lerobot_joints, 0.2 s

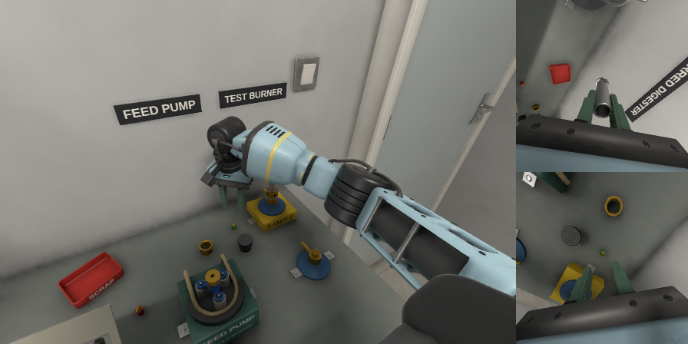R joints 96 24 -63 59 -112 100 -105, 632 -231 99, -1 0 -100, 71 71 -1, 36. L joints 97 61 -47 115 -112 86 155, 554 318 325, 69 -11 -72, 70 37 61, 24. Torso joints 452. Base. Camera 164 -44 536, 72 -41 -55, -50 -87 0
{"right_j1.pos": 95.8, "right_j2.pos": 23.6, "right_j3.pos": -63.5, "right_j4.pos": 58.9, "right_j5.pos": -112.4, "right_j6.pos": 99.8, "right_j7.pos": -104.9, "right_grip.pos": 33, "left_j1.pos": 96.7, "left_j2.pos": 61.0, "left_j3.pos": -46.7, "left_j4.pos": 114.7, "left_j5.pos": -112.0, "left_j6.pos": 86.0, "left_j7.pos": 154.9, "left_grip.pos": 22, "t1.pos": 451.9, "forward.pos": 0.0, "left.pos": 0.0, "turn_left.pos": 0.0}

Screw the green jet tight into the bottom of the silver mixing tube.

{"right_j1.pos": 95.5, "right_j2.pos": 23.9, "right_j3.pos": -63.4, "right_j4.pos": 59.3, "right_j5.pos": -112.3, "right_j6.pos": 99.5, "right_j7.pos": -105.5, "right_grip.pos": 33, "left_j1.pos": 96.7, "left_j2.pos": 61.1, "left_j3.pos": -46.6, "left_j4.pos": 114.8, "left_j5.pos": -112.1, "left_j6.pos": 86.0, "left_j7.pos": 154.9, "left_grip.pos": 0, "t1.pos": 452.0, "forward.pos": 0.0, "left.pos": 0.2, "turn_left.pos": 0.0}
